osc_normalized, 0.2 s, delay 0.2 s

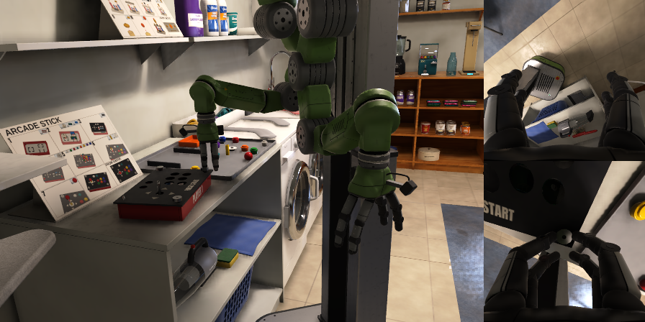R 332 -154 73, 0 1 -100, -7 -100 -1, 21, tips 19 -18 147, 18 19 147, -18 15 147, -18 -16 147. L 85 439 75, 0 0 -100, 92 39 0, 126, tips 18 74 147, 18 -74 147, -18 -74 147, -18 74 147. Base. Camera 498 1123 477, -20 -93 -29, -97 23 -5

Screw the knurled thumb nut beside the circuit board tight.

[0.027, 0.036, -0.003, -0.002, 0.000, -0.685, 0.94, 0.000, 0.048, -0.026, 0.000, -0.064, -0.038, 0.000, -0.057, -0.036, 0.000, 0.058, -0.036, 0.000, 0.000, 0.000, 0.000, 0.000, 0.000, -1.00, 0.000, 0.000, 0.000, 0.000, 0.000, 0.000, 0.000, 0.000, 0.000, 0.000, 0.000, 0.000, 0.000, 0.000, 0.000]
